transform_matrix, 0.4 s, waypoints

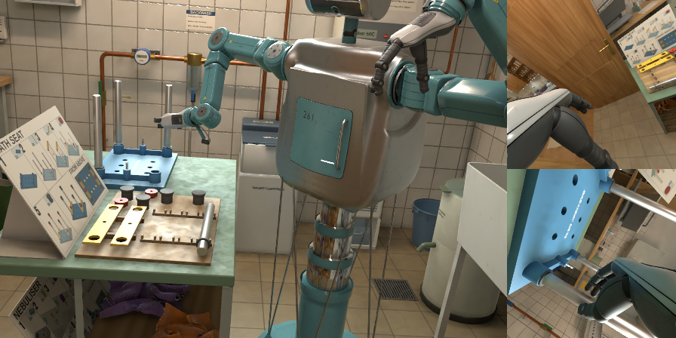R 201 -646 149, -39 -87 -30, 91 -41 -1, 24, tips 14 27 125, 21 66 126, 4 66 125. L 354 360 474, 1 0 -100, -97 26 -1, 96, tips 15 12 123, 21 -106 124, 4 -106 125. Base. Camera 1172 852 610, -65 -69 -33, -74 66 8
right matrix: 0.117 0.912 -0.393 0.201 0.275 -0.410 -0.870 -0.646 -0.954 -0.006 -0.299 0.149; gripper: 0.024; thumb: 0.014 0.027 0.125; index: 0.021 0.066 0.126; middle: 0.004 0.066 0.125
left matrix: -0.258 -0.966 0.005 0.354 -0.966 0.258 -0.001 0.360 0.000 -0.005 -1.000 0.474; gripper: 0.096; thumb: 0.015 0.012 0.123; index: 0.021 -0.106 0.124; middle: 0.004 -0.106 0.125
base: 0.000 0.000 0.000

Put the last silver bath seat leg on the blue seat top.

right matrix: 0.307 0.884 -0.353 0.282 0.520 -0.466 -0.716 -0.527 -0.798 0.036 -0.602 0.137; gripper: 0.033; thumb: 0.014 0.023 0.125; index: 0.021 0.071 0.126; middle: 0.004 0.070 0.125
left matrix: -0.258 -0.966 0.005 0.354 -0.966 0.258 -0.001 0.360 0.000 -0.006 -1.000 0.474
